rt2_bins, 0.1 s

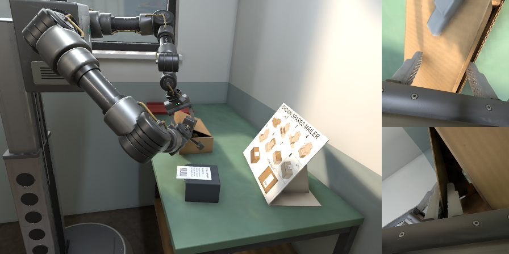R 540 -42 961, 47 86 -20, -36 -2 -93, 9. L 522 16 959, 38 -1 -93, -93 1 -38, 76. Base. Camera 245 -1074 1407, 25 89 -38, 97 -25 6

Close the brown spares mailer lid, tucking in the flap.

0 127 128 126 128 124 128 255 127 128 128 128 124 128 80 128 128 128
